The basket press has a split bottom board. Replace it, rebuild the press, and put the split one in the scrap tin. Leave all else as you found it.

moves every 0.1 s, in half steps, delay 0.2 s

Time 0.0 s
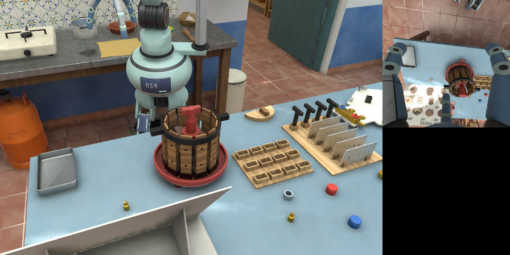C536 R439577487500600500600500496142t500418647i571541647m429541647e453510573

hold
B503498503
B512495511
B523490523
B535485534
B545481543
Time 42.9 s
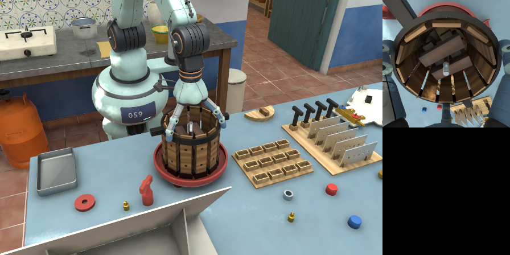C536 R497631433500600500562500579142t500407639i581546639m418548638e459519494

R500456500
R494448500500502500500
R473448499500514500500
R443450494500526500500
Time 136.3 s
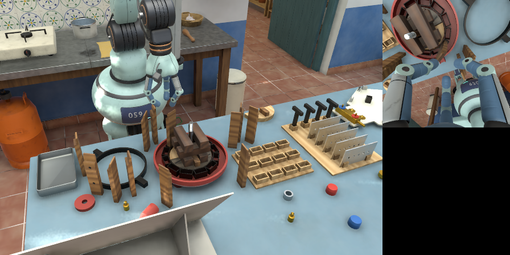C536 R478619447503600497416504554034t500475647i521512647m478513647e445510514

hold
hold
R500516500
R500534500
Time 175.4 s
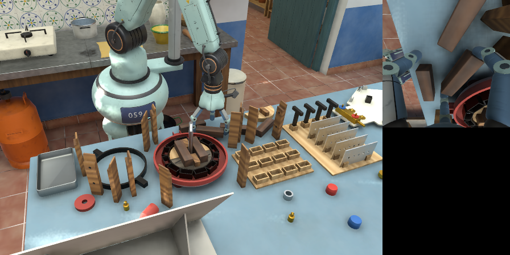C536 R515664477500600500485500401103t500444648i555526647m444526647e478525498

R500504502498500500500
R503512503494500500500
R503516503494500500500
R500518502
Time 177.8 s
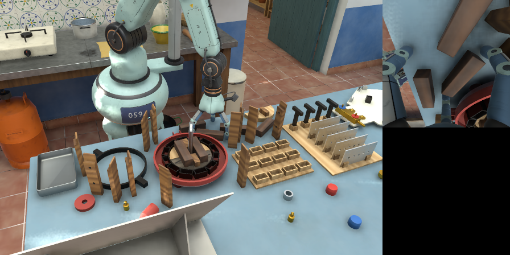C536 R516668477500600497485497401129t500428647i563537647m437536646e481527497

R500488500
R500462500
R500428502t500499500i501500500
R499396502
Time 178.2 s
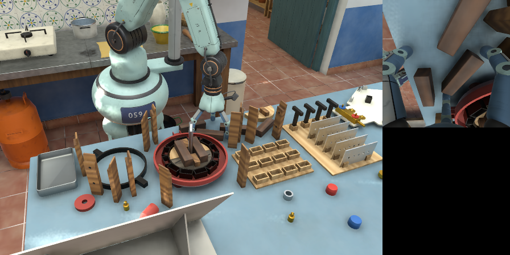C536 R516666477500600497485497401129t500428647i562536647m437536647e480527498

R495378497500506500500
R485378489500512500500
R463408470502530501500
R437470440502556501500
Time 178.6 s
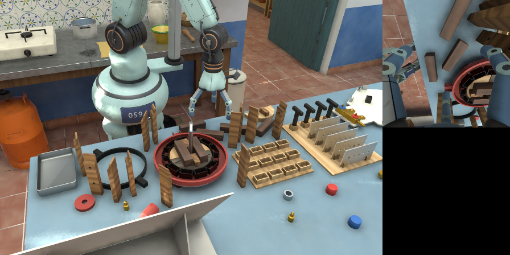C536 R515643477501600496482496402130t500427647i563536647m437536647e466517507

R433522408500576502500
R456546385501580504500
R490548381499576504500
R524542393497572503500
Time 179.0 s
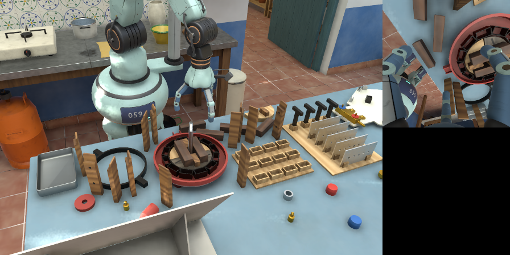C536 R503638462499600498442497419130t500427647i563536647m437536647e458514508

R542534415497562503500
R543524441497544503500
R530514465496528501500
R515506486
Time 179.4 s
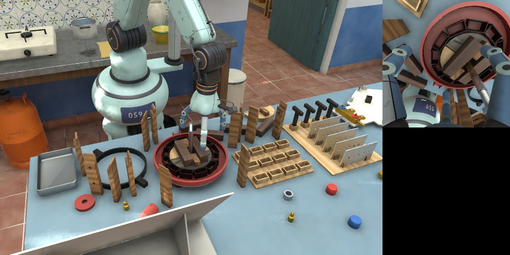C536 R507646443496600499412496452130t500427647i563536647m437536647e467524491

hold
hold
R500516500
R500530500t500506500i495497500m505497500
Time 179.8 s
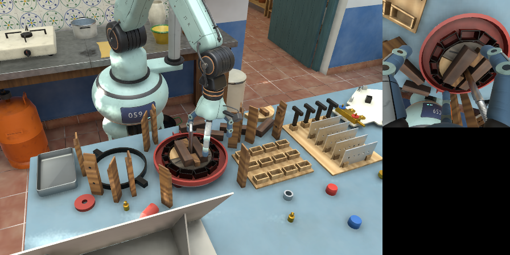C536 R511648438495600498407494464130t500427647i563536647m437536647e471527488

R498536499t500512500i490494500m510494500
R498532499t500512500i490494500
R498518500t500508500i490495500m509494500
Rt500504500i501501500m499501500
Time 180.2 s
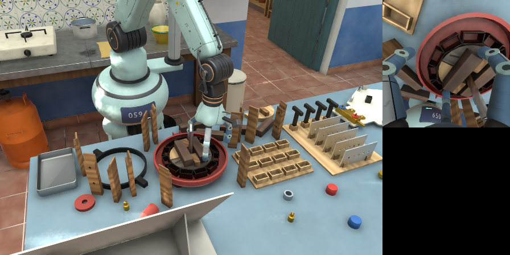C536 R511654438495600498407494464115t500435647i557533647m443533647e472530486

Rt500503500
Rt500494500i495499501m505499501
Rt500497501i489495501m510495501
Rt500502501i484492501m516492501
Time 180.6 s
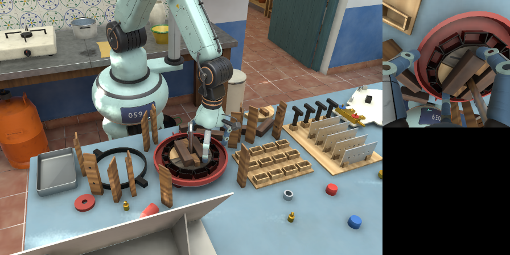C536 R510655438495600498407494464111t500441647i558532646m443532647e473531485

Rt500507500i483491500m516492500
Rt500506500
hold
R500498500
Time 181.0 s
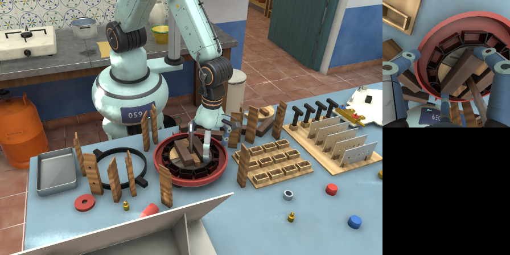C536 R510655438495600498407494464105t500442647i556527647m445528647e473530485

R502482500
R502466501
R502460508
R497464521502494500500
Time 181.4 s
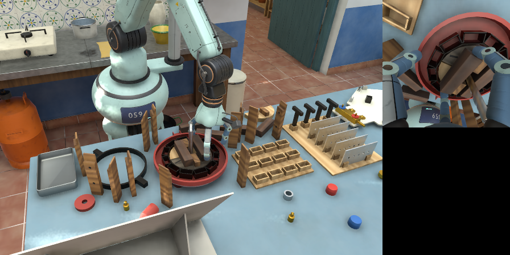C536 R511653438495600498407494464103t500444648i555526646m445526647e473530486

R478482551502482500500
R459500583500470500500
R461512607500462500500
R477516619500458500500
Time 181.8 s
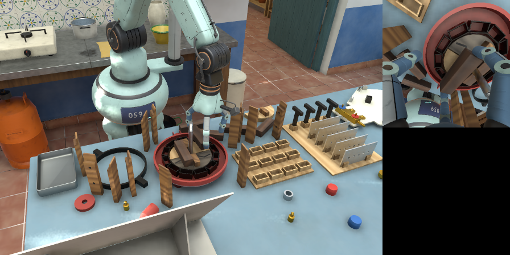C536 R509647443495600498409495458103t500444648i555526646m445526647e469524492

R504518621502456500500
R529520621502456501500
R552522615502456501500
R573522605502456500500
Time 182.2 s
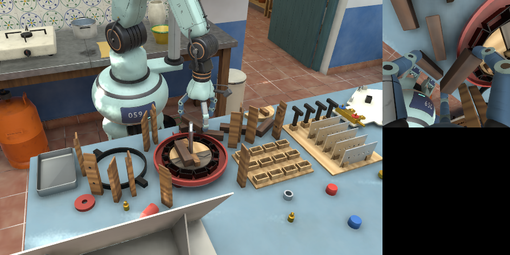C536 R504650468497600496427495432103t500444648i555526646m445526647e465518503

R594520583502456500500
R609518561502456500500
R612522535502458500500
R608528518500462500500
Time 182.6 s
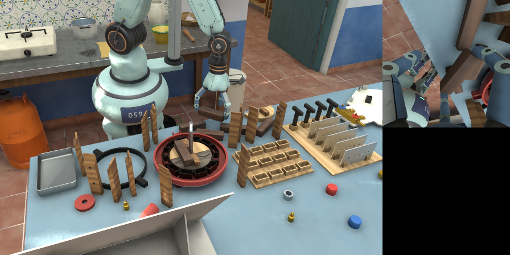C536 R522655492497600495457494410103t500444648i555526646m445526647e475519508

R574534506500470498500
R539536500501478498500
R516522500
hold
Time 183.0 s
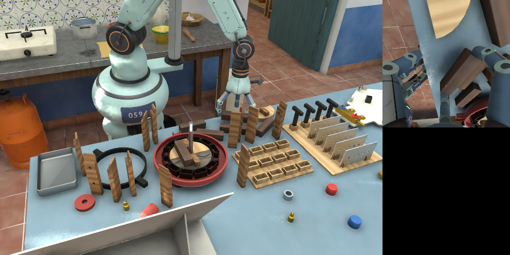C536 R540660496498600494480494402103t500444648i555526646m445526647e489528509

R502500500500500498500
hold
hold
hold
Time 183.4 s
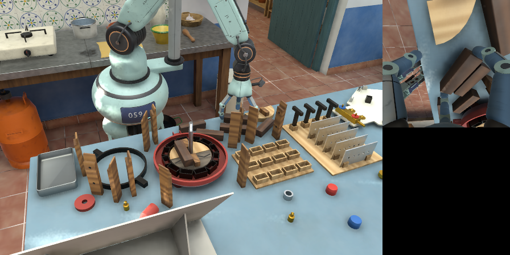C536 R542663496499600495485495401103t500444648i555526646m445526647e492530509

R500508500498500500500
R500516500496500501500
R500520502496498499500
R500516502496498499500
R500508500
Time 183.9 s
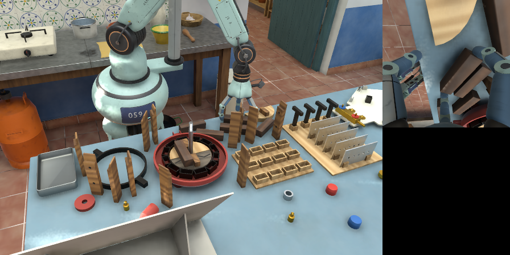C536 R542665496499600494485494401103t500444648i555526646m445526647e493531509

hold
hold
hold
hold
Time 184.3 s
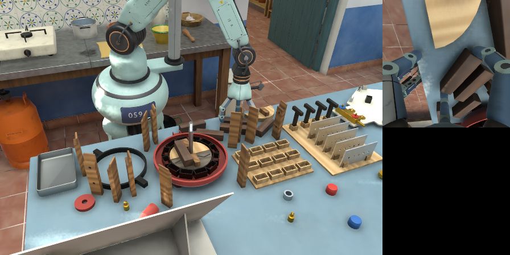C536 R542667496499600492485492401103t500444648i555526646m445526647e495532509

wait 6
Rt500499500i487496501m513496501
Rt500493500i495501501m505501501
Rt500487500i505507501m495507501
Rt500486499i508508500m492508500
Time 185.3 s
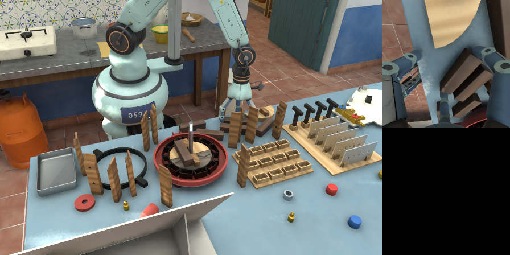C536 R542667496499600492485492401103t500443648i555525646m444526647e495532509

Ri508509499m492509499
Ri504506499m496506499
Rm499503500
Ri499501500m501501500
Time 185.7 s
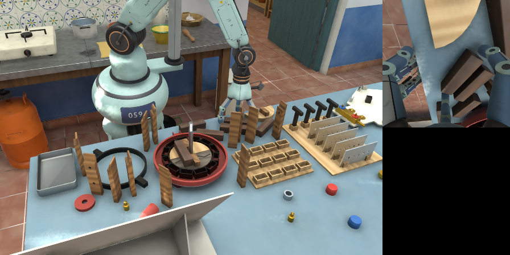C536 R542667496499600492485492401125t500430647i562533647m438533647e495532509

hold
hold
R500488500t500499500i501501500m499500500
R500462500
R500430500500488500500
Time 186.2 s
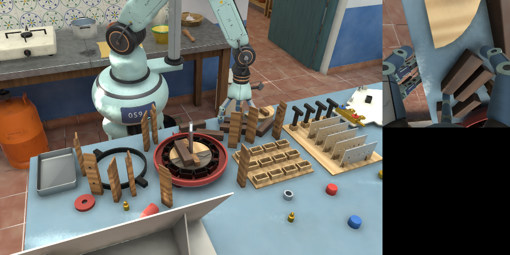C536 R542667496499600492485492401128t500428647i563536646m438536647e495532509

R498404500500466502500
R491392490503444503500
R477390475503428505500
R458408449503422505500
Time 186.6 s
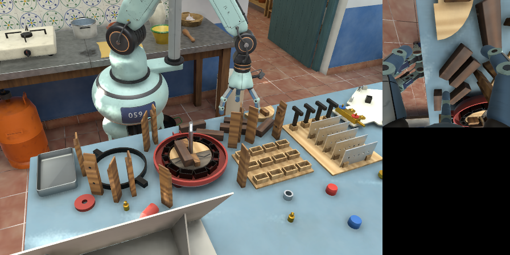C536 R542653496500600492497492400130t500427647i564537646m436536647e486525512

R434448422503422503500
R420484405503426503500
R416504400501432504500
R416512400500436502500
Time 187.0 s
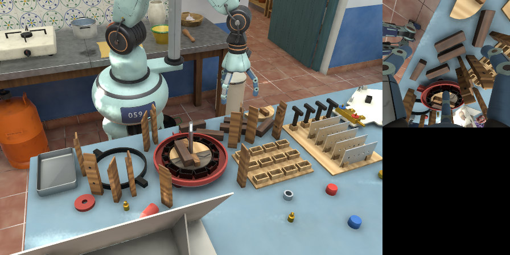C536 R533635485502600495551495414130t500427647i564537646m436536647e469516512

R414514398500436502500
R414516398499438502500
R414516400498438500500
R414514400498438500500
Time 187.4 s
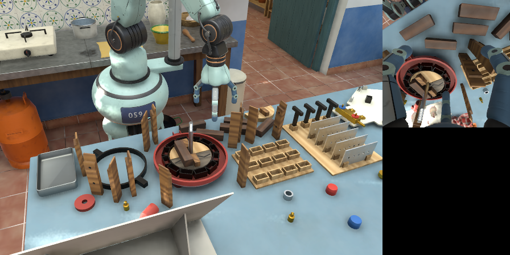C536 R515636464503600498586496449130t500427647i564537646m436536647e462516505

R414516398498438500500
R420520405498438500500
R426528412498440500500
R443534432498448500500
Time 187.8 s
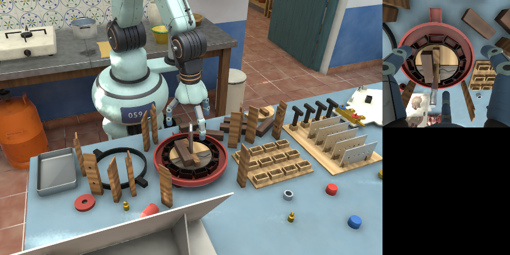C536 R496639443505600500600495494130t500427647i564537646m436536647e458518496

R467536461498462500500
R485530481498476500500
hold
R500504498
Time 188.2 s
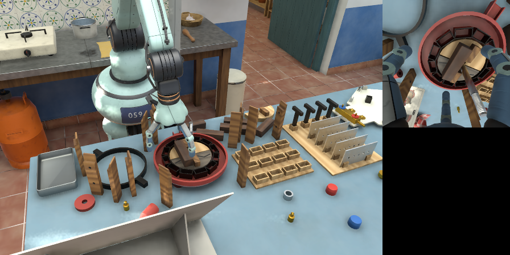C536 R484646428505600502594494532130t500427647i564537646m436536647e456524486

hold
hold
R500516500
R500530502t500507500i494497500m505498500
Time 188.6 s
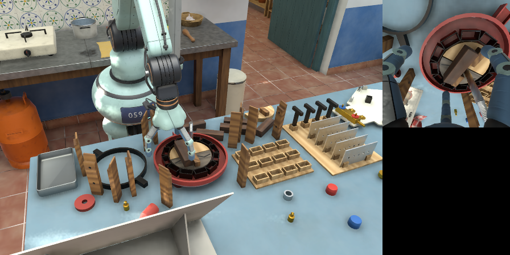C536 R484648427505600502593494536130t500427647i564537646m436536647e457525484

R500536502t500513500i489493500m510495500
R500530500m510495500
R500518500i490494500m510494500
Rt500504500i500501500m499501500
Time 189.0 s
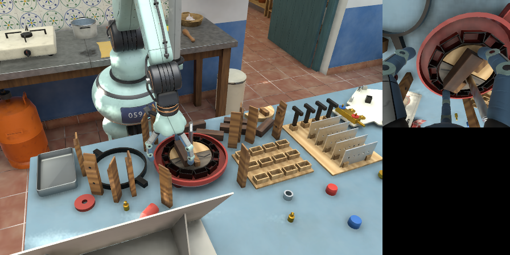C536 R484654428505600502593495536115t500436647i557533646m442533647e458527482

Rt500503500
Rt500494500i495499501m505499501
Rt500496501i489495501m511495501
Rt500501501i484491501m516491501
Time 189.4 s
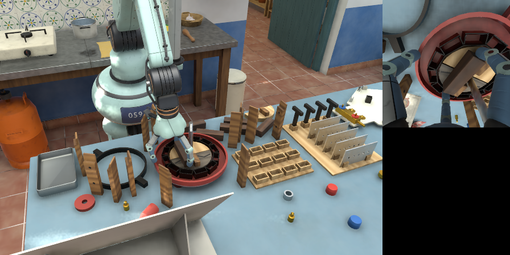C536 R484655428505600502593495536111t500442647i557532646m442533647e458528481

Rt500507501i483491501m517491501
Rm517493500
hold
R500498500
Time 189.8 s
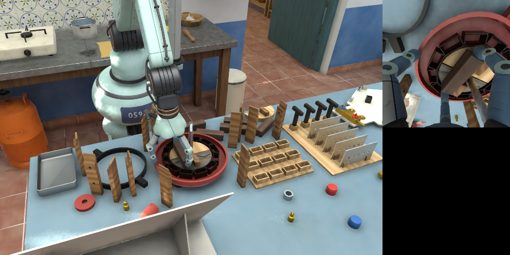C536 R484655428505600502593495536107t500441648i555528647m444528647e458528481

R498484500i483496500
R498466499
R495452497
R493442498
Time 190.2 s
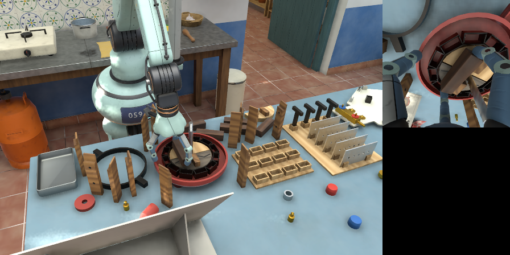C536 R484653428505600502593495536103t500444648i555526647m445526647e458527481

R493418498
R490398494500502500500
R464414472500510502500
R430440446500518502500
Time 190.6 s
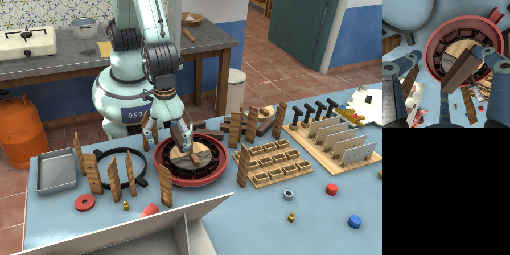C536 R482637427505600501593495535103t500444648i555526647m445526647e454522488

R408470425502524500500
R396490417502528500500
R394500416500528500500
R396500417499528502500
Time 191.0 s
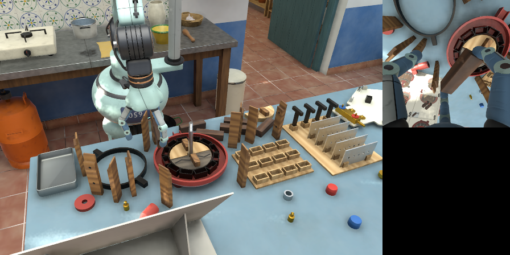C536 R466626414505600501598494521103t500444648i555526647m445526647e449520489

R396500417499528502500
R394504416498528500500
R397514419498528500500
R409532426498526500500
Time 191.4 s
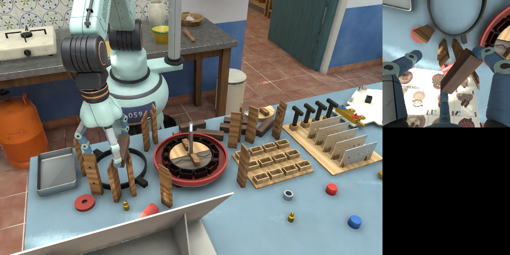C536 R444626396505600501600495500103t500444648i555526647m445526647e441527477

R442576453498516500500
R478616479
R497628495499502502500
R502622500
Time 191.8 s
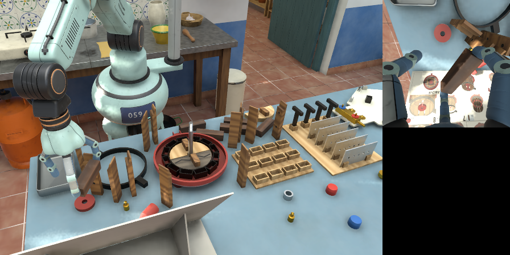C536 R427637384506600500599494485103t500444648i555526647m445526647e433539465

R502594501
R502566501
R502534501
hold
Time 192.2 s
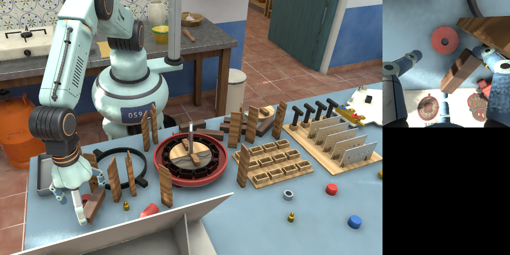C536 R427661383505600499599495485103t500444648i555526647m445526647e433549457

hold
hold
hold
R500508500500500498500
R499516502
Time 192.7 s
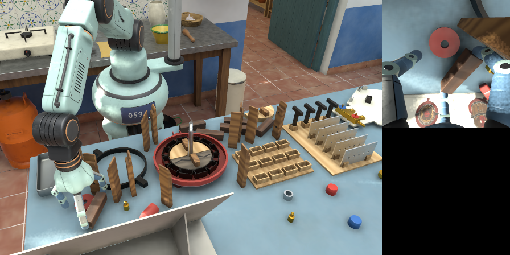C536 R427663383505600499599495485103t500444648i555526647m445526647e433551455

R499518502501498498500
R500514500
R500508500500500498500
hold
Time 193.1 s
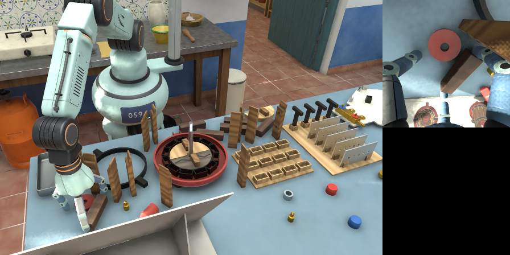C536 R427666384506600500599494486103t500444648i555526647m445526647e432553455

hold
hold
hold
hold
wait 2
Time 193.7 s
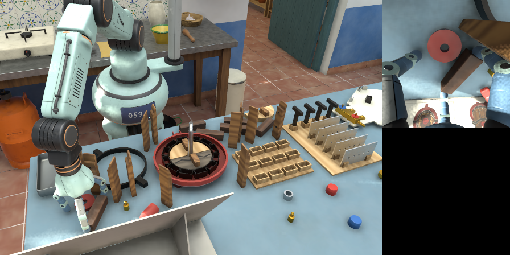C536 R427667384507600499599493485103t500444648i555526647m445526647e432553454

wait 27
Ri484495500m515495500
Rt500498500i487496501m512497501
Rt500492499i496502501m504502501
Rt500486499i506507500m495507500
Rt500486499i508509500m492508500
Ri508509499m492509499
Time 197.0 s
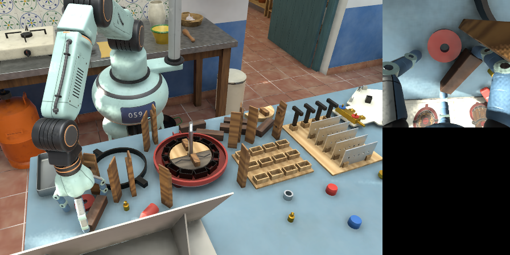C536 R427667384507600499599493485104t500442648i555525647m444525647e432553454

Ri504506499m496507499
Ri501503500m500504500
Ri499501500m501501500
hold
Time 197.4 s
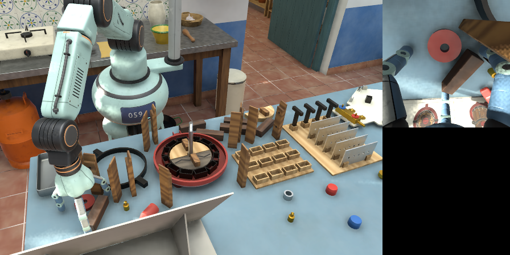C536 R427667384507600499599493485128t500428647i563535646m436535646e432553454

Rt500502500m501499500
R500484500t500512500i489494500m510494500
R500458500m510494500
R500426500i490494500m510494500
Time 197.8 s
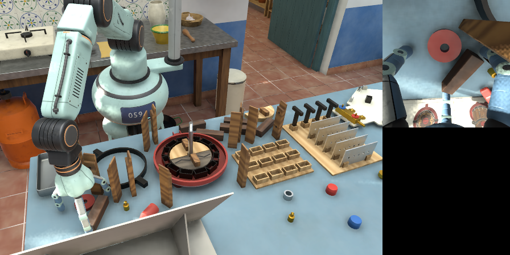C536 R427667384507600499599493485127t500429647i562536647m438536647e432553454

R500398500t500505500i490494500m510494500
R500380500t500503500i489494500m511494500
R500374500t500504500i489494500m511494500
R515380509502496501500t500507500i490494500m510494500
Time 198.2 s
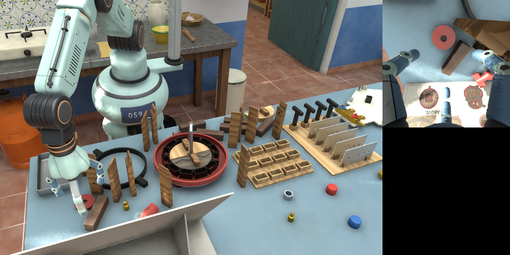C536 R427652384507600499599493485103t500440647i551529647m449530647e432546459

R538398521503492503500t500509500i490494500m510494500
R569430536505486505500t500509500i490494500m510494500
R598466551508480506500t500508500i490494500m510494500
R612490558510478506500t500511500i490494500m510494500
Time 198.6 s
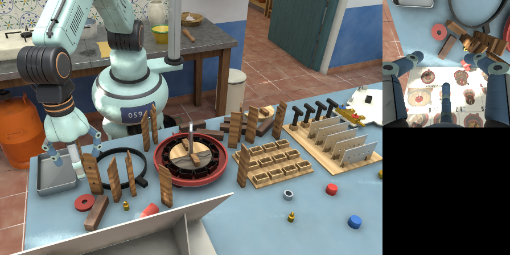C536 R431627386505600499599495488079t500447647i538522647m461522647e435535468

R617496561510478506500t500512500i496497500m504497500
R615496561510478506500t500512500i496498500m504497500
R615496561510478506500t500512500i497499500m503498500
R614496559509476504500t500502499i494497499m506497499
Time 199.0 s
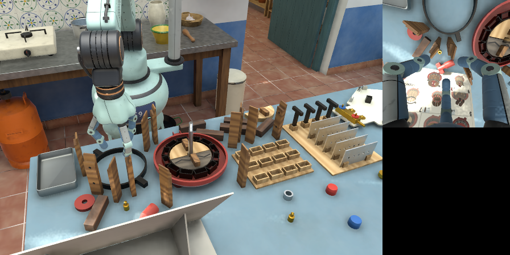C536 R457622400499600506600500506053t500461647i528516647m472516647e445529476

R615496561511476503500t500505500i498499500m502499500
R615496563511478503500t500504499i496497499m504498499
R614496559511478503500t500509498i493496497m508496497
R600520551509480504500t500501500i501501500m499501500
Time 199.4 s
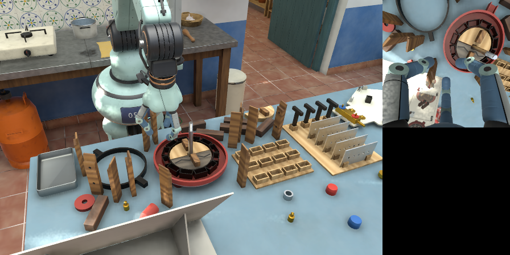C536 R482621413493599513597503523042t500468647i524514646m476514646e456527481

R576560538509486502500i503502501m497502501
R546594525506492499500
R517608508
R502600500
